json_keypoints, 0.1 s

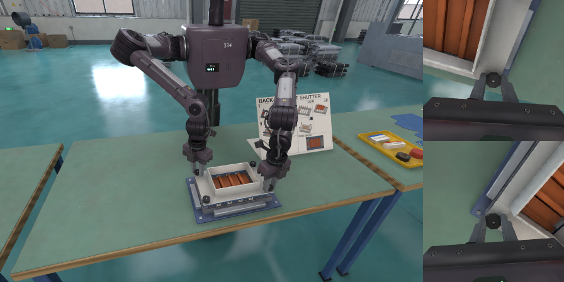R 470 -175 871, 0 0 -100, 77 64 0, 26. L 616 69 872, 0 0 -100, -23 97 0, 26. Base. Camera 1129 -311 1449, -81 23 -54, 26 97 3
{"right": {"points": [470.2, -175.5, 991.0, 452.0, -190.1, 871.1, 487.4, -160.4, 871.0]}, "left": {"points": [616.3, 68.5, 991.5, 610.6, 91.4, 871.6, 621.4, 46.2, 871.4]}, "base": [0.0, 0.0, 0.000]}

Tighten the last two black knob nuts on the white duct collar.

{"right": {"points": [470.3, -175.3, 991.0, 462.4, -181.3, 871.0, 477.7, -168.5, 871.0]}, "left": {"points": [616.4, 68.0, 991.6, 613.8, 77.9, 871.6, 618.5, 58.5, 871.6]}}
